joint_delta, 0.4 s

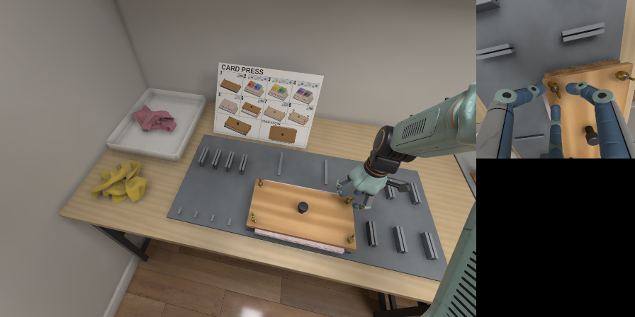R joints 6 30 109 1 35 -146, 457 -49 107, -1 0 -100, -76 65 0, 39, tips 0 -27 146, 24 14 147, -24 14 146. Torso joints 293. Base. Camera 45 227 738, 60 14 -79, 23 -97 0

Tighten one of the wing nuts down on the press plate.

R499506495499499436501t500500500i500501500m500500500
